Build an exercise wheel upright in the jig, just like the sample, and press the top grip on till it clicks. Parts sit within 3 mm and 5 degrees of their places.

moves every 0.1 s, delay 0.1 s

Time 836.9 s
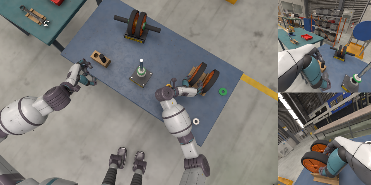C580 R588758316547550572584500445050t522523653i530593654m506594654e581749189 L441713314558579521534500406029t524476633i524408635m508446593e319688220

hold
Rt500504500i500495500m500495500e494504498
Rt500504500i500495500m500495500
Ri500495500m500495500
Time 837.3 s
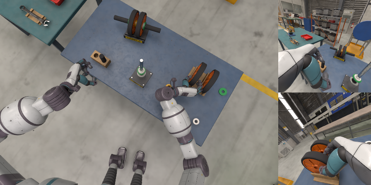C580 R588758316547550572584500445042t522526653i529588654m506589654e579750188 L441713314558579521534500406029t524476633i524408635m508446593e319688220

Rt499503500i500495500m500495500
Rt499504500i500495500m500495500
Ri500495500m500495500
Rt500504500i500495500m500495500
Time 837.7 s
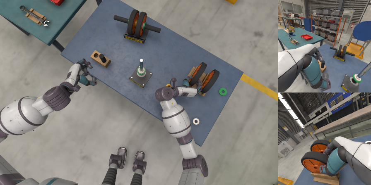C580 R588758316547550572584500445032t521530653i529582655m506582654e579750188 L441713314558579521534500406029t524476633i524408635m508446593e319688220

Rt500501500i500499500m499500500
Rt501512498i500493498m500498499
Rt502524493i500487495m500494497
Rt503531490i500481493m501491496
hold
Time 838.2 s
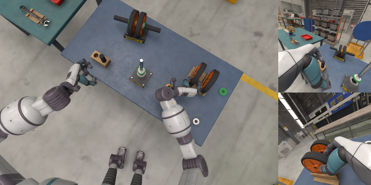C580 R588758316547550572584500445027t521532653i530579655m506580654e579750188 L441713314558579521534500406029t524476633i524408635m508446593e319688220

Ri500480493m500489496e496502499
Re491505498
R500500500e489506497
Re489506497
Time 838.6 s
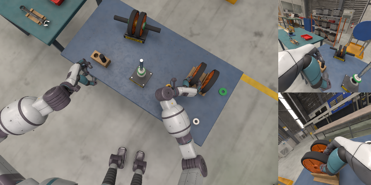C580 R588758316547550572584500445026t521533653i530579654m506580654e577751188 L441713314558579521534500406029t524476633i524408635m508446593e319688220

Re489506497
Re489507497
Re489506497
Re489505498
